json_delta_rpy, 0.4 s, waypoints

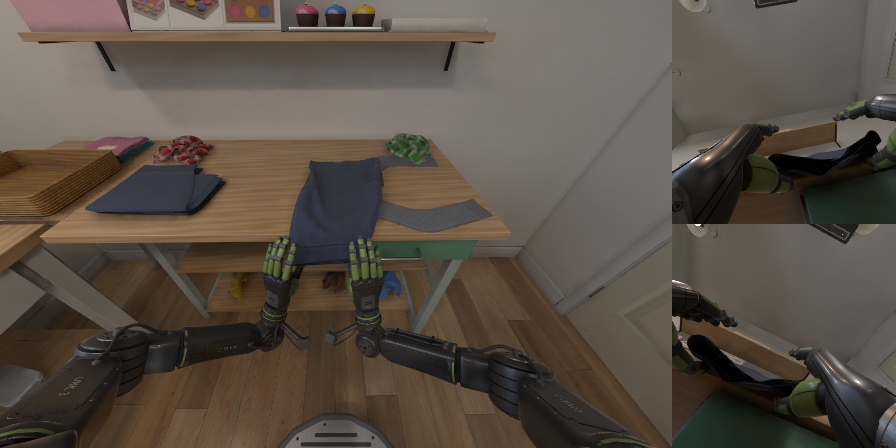R 484 -36 823, 92 23 31, -30 -6 95, 73, tips 15 40 123, 24 125 114, 4 132 119, -15 127 112, -33 114 95. L 479 88 823, 83 -46 31, 27 -14 -95, 79, tips 15 -35 125, 24 -125 114, 4 -132 118, -15 -128 113, -33 -115 95. Base. Head 0 41. Camera 106 1 1263, 75 0 -66, 0 -100 0

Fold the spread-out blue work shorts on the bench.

{"right": {"position": {"x": -13.7, "y": -3.1, "z": 30.9}, "rotation": {"roll": -3.1, "pitch": 13.2, "yaw": -0.5}, "thumb": {"thumb_x": 0.0, "thumb_y": 0.2, "thumb_z": -0.1}, "index": {"index_x": 0.2, "index_y": 1.6, "index_z": -1.1}, "middle": {"middle_x": 0.1, "middle_y": 0.0, "middle_z": 0.0}, "ring": {"ring_x": 0.4, "ring_y": -0.5, "ring_z": 0.5}, "little": {"little_x": -0.8, "little_y": 1.6, "little_z": -1.9}}, "left": {"position": {"x": -15.3, "y": -2.4, "z": 32.8}, "rotation": {"roll": 6.4, "pitch": 12.0, "yaw": 0.8}, "grip": 0.81, "thumb": {"thumb_x": 0.0, "thumb_y": -0.1, "thumb_z": 0.0}, "index": {"index_x": 0.1, "index_y": -1.5, "index_z": -0.6}, "middle": {"middle_x": 0.7, "middle_y": -0.3, "middle_z": -0.1}, "ring": {"ring_x": 0.1, "ring_y": 0.0, "ring_z": 0.0}}, "base": {"forward": 0.0, "left": -0.1, "turn_left": 0.0}}
